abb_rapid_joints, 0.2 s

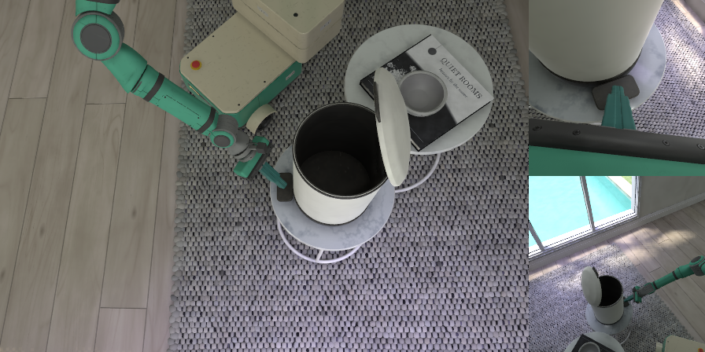R joints -18 49 -125 69 -156 12 -145, 218 570 478, -16 63 -76, 97 25 0, 0. Camera 455 859 1740, -16 -26 -95, -72 69 -7
MoveAbsJ [-17.5,48.9,-124.6,69.4,-155.7,12.3,-144.8], vmax, fine, tool0;
g_MoveTo 0.0;

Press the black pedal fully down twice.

MoveAbsJ [-16.5,50.5,-124.9,73.0,-155.3,14.6,-144.4], vmax, fine, tool0;
g_MoveTo 0.4;
